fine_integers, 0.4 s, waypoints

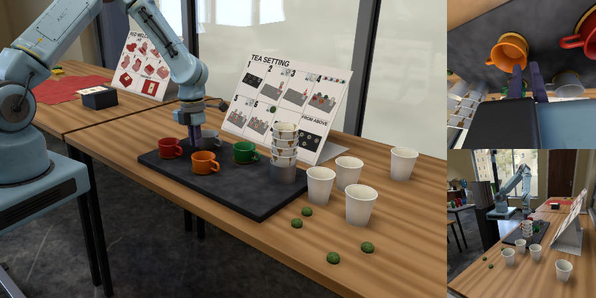R 422 -279 78, -4 -12 -99, 27 96 -13, 13. Base. Camera -364 -899 505, 76 51 -41, 56 -83 -1
42171,-27875,7824,-4206,-30796,1979,1299,0,0,0

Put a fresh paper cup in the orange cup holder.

42211,-27876,12070,-4213,-30777,1984,1300,2,-6,-1
